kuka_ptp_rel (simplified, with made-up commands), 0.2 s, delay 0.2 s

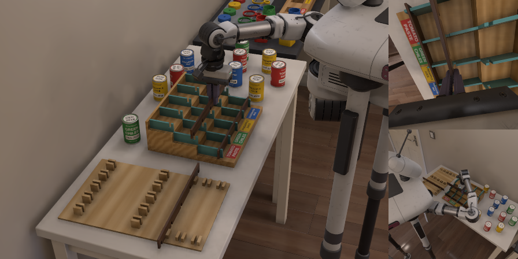R joints 60 97 -76 125 -76 98 -40, 619 24 118, 0 0 -100, 96 30 0, 5. Torso joints 593. Base. Camera -276 1234 1056, 51 -64 -57, -79 -61 -3

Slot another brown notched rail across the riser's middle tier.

PTP_REL {A1 0.29, A2 -0.11, A3 -0.14, A4 -0.30, A5 -0.21, A6 -0.01, A7 -0.62}
GRIP(0.3)
